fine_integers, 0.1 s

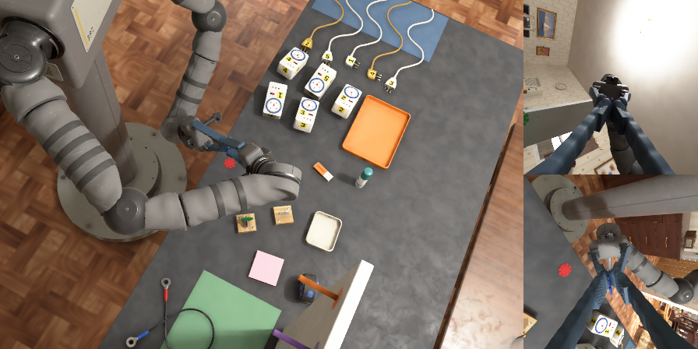R 481 -153 161, -58 50 -64, -57 30 76, 15. L 463 -138 140, 68 -36 64, -57 30 77, 1. Camera 592 -737 1390, -1 40 -92, 97 24 9
48101,-15309,16064,12519,-22826,-11468,1508,46282,-13772,13955,7841,4724,10142,52

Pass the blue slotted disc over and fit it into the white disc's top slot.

48105,-15312,15964,12516,-22818,-11474,8,46303,-13780,13934,7859,4716,10144,0
